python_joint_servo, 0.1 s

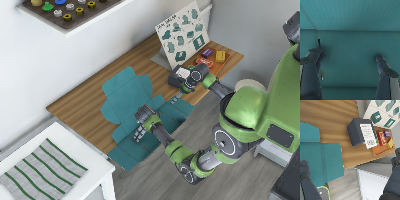R joints -3 5 111 9 -90 81, 584 -251 1001, 48 -49 -73, -7 -85 52, 126, tips 0 -103 127, 12 102 129, -12 100 130. L joints -13 15 83 37 -80 92, 594 40 898, 25 0 -97, -8 -100 -2, 126, tips 0 75 145, 12 -73 147, -12 -75 146. Torso joints 716. Base. Camera -120 861 2221, 45 -54 -71, -76 -65 0
right.servo_j([-0.048, 0.081, 1.934, 0.154, -1.575, 1.416])
right.gripper.move(0.126)
right.move_thumb(0.000, -0.103, 0.127)
right.move_index(0.012, 0.102, 0.129)
right.move_middle(-0.012, 0.100, 0.130)
left.servo_j([-0.233, 0.262, 1.445, 0.643, -1.393, 1.614])
left.gripper.move(0.126)
left.move_thumb(0.000, 0.075, 0.145)
left.move_index(0.012, -0.073, 0.147)
left.move_middle(-0.012, -0.075, 0.146)
torso.move(0.716)
base.move(0.000, 0.000, 0.000)

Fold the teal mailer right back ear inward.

right.servo_j([-0.018, 0.377, 1.581, 0.179, -1.609, 1.552])
right.move_index(0.012, 0.103, 0.128)
right.move_middle(-0.012, 0.103, 0.128)
left.servo_j([-0.235, 0.259, 1.428, 0.637, -1.379, 1.610])
left.move_thumb(0.000, 0.074, 0.146)
left.move_middle(-0.012, -0.072, 0.147)
